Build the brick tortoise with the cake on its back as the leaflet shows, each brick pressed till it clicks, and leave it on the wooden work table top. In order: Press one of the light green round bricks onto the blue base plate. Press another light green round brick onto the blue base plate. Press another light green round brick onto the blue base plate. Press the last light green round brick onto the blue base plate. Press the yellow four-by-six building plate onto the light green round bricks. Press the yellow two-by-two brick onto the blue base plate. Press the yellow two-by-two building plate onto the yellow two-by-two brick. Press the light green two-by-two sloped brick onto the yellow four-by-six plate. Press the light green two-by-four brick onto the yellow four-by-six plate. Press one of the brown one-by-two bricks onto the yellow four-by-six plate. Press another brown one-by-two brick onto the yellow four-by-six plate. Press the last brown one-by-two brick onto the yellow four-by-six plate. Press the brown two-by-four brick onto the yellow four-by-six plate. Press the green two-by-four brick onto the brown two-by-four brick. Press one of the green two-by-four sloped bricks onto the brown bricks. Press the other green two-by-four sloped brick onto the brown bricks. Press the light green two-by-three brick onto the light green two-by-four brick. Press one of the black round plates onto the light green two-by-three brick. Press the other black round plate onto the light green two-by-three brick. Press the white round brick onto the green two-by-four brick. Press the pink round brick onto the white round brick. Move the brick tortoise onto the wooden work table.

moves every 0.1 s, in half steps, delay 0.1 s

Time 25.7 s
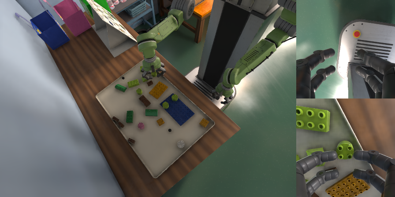C563 R478683375500600500598500518025t518480630i518520631m482520630r482480630e523629437 L579739359500600500428500570040t518528646i518472646m482472646r482528646e632632393

R500506500t500505500i500495500m500496500r500505500
Ri500499499
Rt500500501i500500499m500496500r500505500
Rt500498500m500496500r500505500
R501502502m500496500
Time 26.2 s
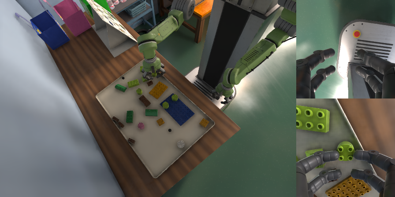C563 R478684375500600500598500518022t518482630i518521631m482515630r482487630e523629438 L579739359500600500428500570040t518528646i518472646m482472646r482528646e632632393

Rm500496501r500504501
Rt500500501i500498500m500499500r500501500
Rt500504500i500494498m500496498r500504498
Rt500507498i500490496m500492495r500508495
Rt500508498i500488495m500491495r500509495
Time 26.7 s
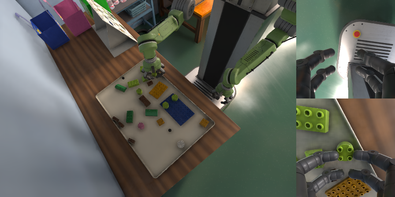C563 R478684375500600500598500518021t518483630i518520631m482510629r482492629e523629438 L579739359500600500428500570040t518528646i518472646m482472646r482528646e632632393

R500494500t500507497m500493496r500507496
R500484500t500508497i500487494m500495498r500505498
R500470500
R500458500
R500456500
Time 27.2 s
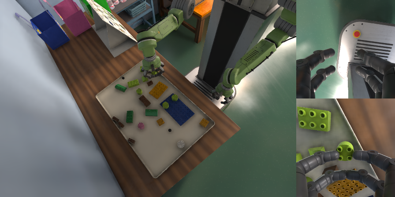C563 R478678375500600499598500518021t518483632i518519631m482507628r482494628e523627437 L579739359500600500428500570040t518528646i518472646m482472646r482528646e632632393

R499462496
R500476477502512499500
R501492450502526499500
R505498414500542500500
R511500386500556500500
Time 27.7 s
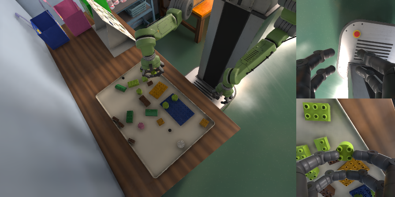C563 R479673365500600500600500501021t518483632i518519631m482507628r482494628e518626429 L579739359500600500428500570040t518528646i518472646m482472646r482528646e632632393

R521498373500562500500
R530498371497562500500e478492405
R539498376497560500500e486490406 Le501500502
R549498379497560500500e494490407 Le500498500
R557498382497558500500t500509494i500488495
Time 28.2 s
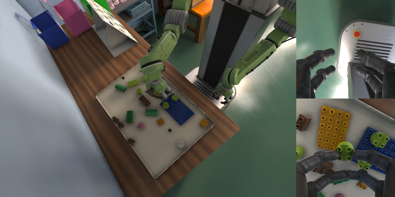C563 R488673332500600501585501448020t518483632i518519631m482507628r482494628e512624403 L579739359500600500428500570040t518528646i518472646m482472646r482528646e632632393

R560500390496554501500
R551512413496544501500
R538524442496530501500
R521530472497516500500
R507524492
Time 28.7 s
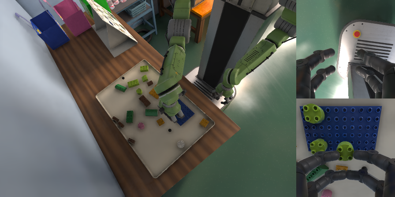C563 R499677312500600501563501422020t518484631i518520632m482507628r482494628e514621387 L579739359500600500428500570040t518528646i518472646m482472646r482528646e632632393

R500514503
hold
R500500503497500500500
R501500502
hold
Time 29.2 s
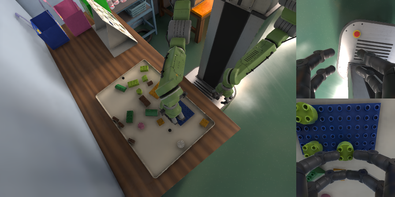C563 R499679312500600500563500422020t518484631i518520632m482507628r482494628e514622388 L579739359500600500428500570040t518528646i518472646m482472646r482528646e632632393

hold
R500502503499502498500
R500504503499504498500
R498508501
R498508501
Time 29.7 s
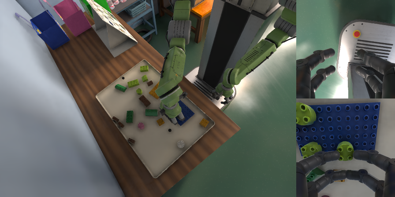C563 R499680312501600499561499421020t518484631i518520632m482507628r482494628e514623388 L579739359500600500428500570040t518528646i518472646m482472646r482528646e632632393

hold
R503502503
R501500504
R498502504
R498502501
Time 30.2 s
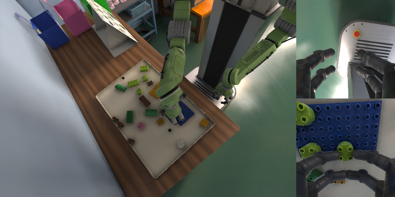C563 R499681312501600499561499421020t518484630i518520632m482507628r482494628e514623388 L579739359500600500428500570040t518528646i518472646m482472646r482528646e632632393

R499502498
R500508500
R500514503
R501520507t500507496i500487493
R501524507
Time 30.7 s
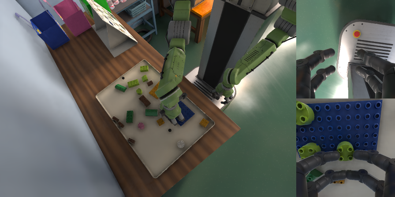C563 R499682312501600499561499421021t518484629i518521632m482507628r482494628e514623388 L579739359500600500429500570040t518528646i518472646m482472646r482528646e632632393

R501526507
R502526509
R502526509
hold
hold
R501510504t500503500i500493498m500498499r500502499
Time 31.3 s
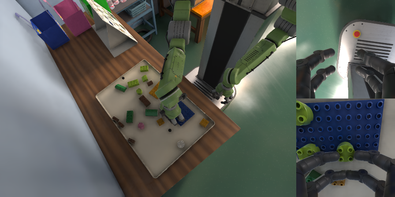C563 R499683312501600499561498421022t518484627i518521630m482507628r482494628e514623388 L579739359500600500429500570040t518528646i518472646m482472646r482528646e632632393

R500498503t500500501i500499500m500499500r500501500
R500492503t500499500i500501500m500501500r500499500
R500486503t500498499i500502500m500502500r500498500
R501476504t500497500i500503500m500503500r500497500
R498472504500502500500t500496500i500504500m500508500r500492500
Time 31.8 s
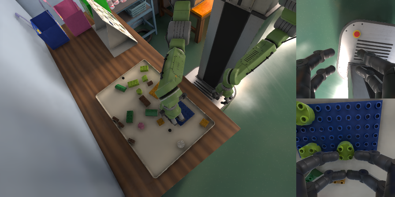C563 R499679312501600499561499421026t518481628i518523630m482509628r482492628e514623388 L579739359500600500428500570040t518528646i518472646m482472646r482528646e632632393

R480476513500514500500t500498502m500510502r500488502
R457488527500532500500t500499502i500500501m500509502
R430494546500554500500i500498501m500506502r500493502
R408496564502570499500t500500501i500496500
R402494576502580499500m500502501r500498501
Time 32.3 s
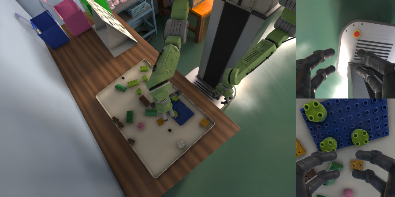C563 R485676321501600499529499404028t518479630i518523631m482519630r482481630e509625394 L579739359500600500428500570040t518528646i518472646m482472646r482528646e632632393

R404496582503584500500
R411496587501584502500i500499500r500499500
R416496590501584502500
R421496594503584500500
R430496592503582500500
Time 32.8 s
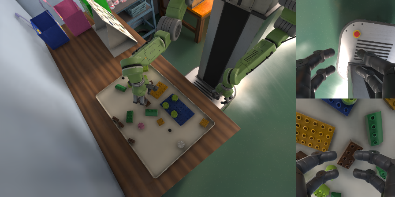C563 R462675343501600499455499411026t518479630i518521630m482520631r482480631e503630407 L579739359500600500428500570040t518528646i518472646m482472646r482528646e632632393

R448496575503566500500
R467496555503546500500e493502523
R483496529501524502500e497496512
hold
hold
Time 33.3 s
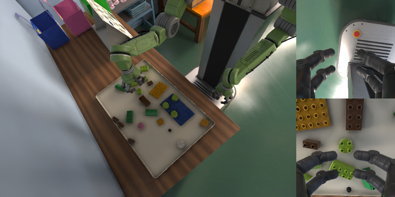C563 R453674355500600499426500433026t518479630i518521630m482520631r482480631e501631413 L579739359500600500428500570040t518528646i518472646m482472646r482528646e631632393

hold
hold
hold
R500518500500500500500
R498536501
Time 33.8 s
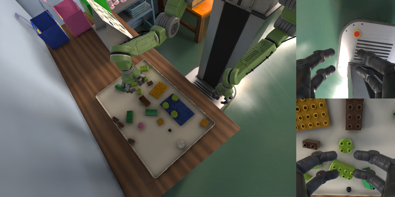C563 R453676355500600500426500433026t518479630i518521630m482520631r482480631e501632412 L579739359500600500428500570040t518528646i518472646m482472646r482528646e631632393

R498540501
R500532500
R501520502
R501510502t500503500i500497500m500497500r500503500
R501504502t500505500i500495500m500495500r500505500
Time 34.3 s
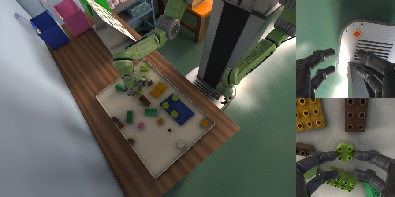C563 R453683355500600500426500433025t518480630i518521630m482520631r482480630e502635413 L579739359500600500428500570040t518528646i518472646m482472646r482528646e631632393

Rm500495500
Rt500500501i500501500m500495500r500505500
Rt500498500m500495500r500505500
Ri500500499m500495500r500505500
Rt500500499i500497499m500499499r500501499
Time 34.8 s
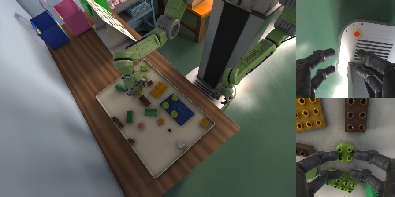C563 R453684355500600500426500433023t518481630i518520631m482512631r482488631e502635413 L579739359500600500428500570040t518528646i518472646m482472646r482528646e631632393

Rt500504499i500493497m500496497r500504497
Rt500506498i500490496m500493496r500507496
Rt500506498i500490496m500493496
Rt500507497i500488495m500494497
R500492500t500508497i500487494m500495498r500504498
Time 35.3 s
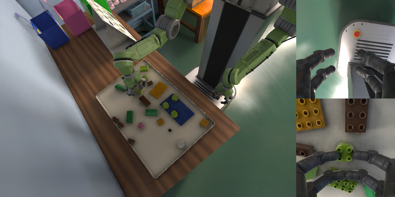C563 R453683355500600500426500433021t518482630i518519631m482506627r482493627e502635413 L579739359500600500428500570040t518528646i518472646m482472646r482528646e631632393

R500484500r500504498
R500468500
R504458499500498500500
R519456485500484500500
R538462467500466500500
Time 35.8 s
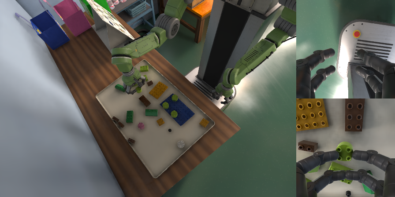C563 R455676354500600499429500430021t518482631i518519631m482506627r482493627e502632412 L578739359500600500428500570040t518528646i518472646m482472646r482528646e631632393

R565476443502444499500
R589490426502424499500
R604498422500416500500
R609500428500416500500
R612498435499416498500
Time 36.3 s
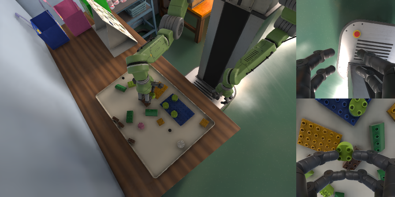C563 R477673336500600501486501401021t518482631i518519631m482506627r482493627e509628404 L579739359500600500428500570040t518528646i518472646m482472646r482528646e631632393

R616498443499416498500t500509495i500488495
R620498452499416498500e542486482 Le500502500
R618502459499420498500e541488480
R597512471499436498500e533498486
R567524482499456498500e523506494
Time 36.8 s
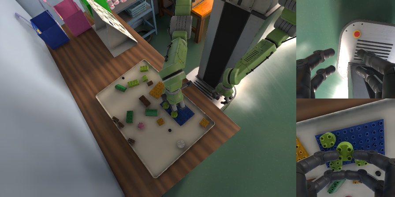C563 R509674323499600501558501419020t518483631i518519632m482506627r482493627e519626398 L579739359500600500429500570040t518528646i518472646m482472646r482528646e632632393

R535528492499478498500e511508501
R512526498
R498516501
R497504503499500498500
hold
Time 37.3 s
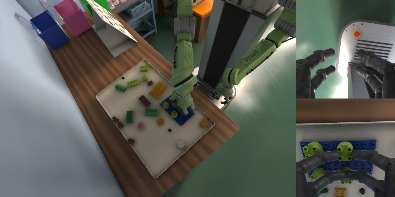C563 R512679322500600500563500423020t518483631i518519632m482506627r482493627e520627398 L579739359500600500429500570040t518528646i518472646m482472646r482528646e632632393

hold
R500500503
hold
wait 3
R500502500503500503500
R500504497504498505500
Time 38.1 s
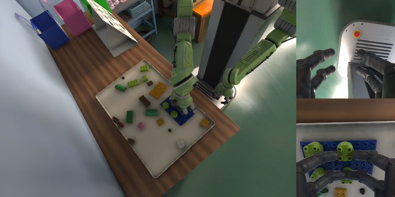C563 R512679322499600501563501423020t518483631i518519632m482506627r482493627e520627398 L579739359500600500428500570040t518528646i518472646m482472646r482528646e632632393

R500506497504498505500
R500506497
R501506502
hold
R501502504
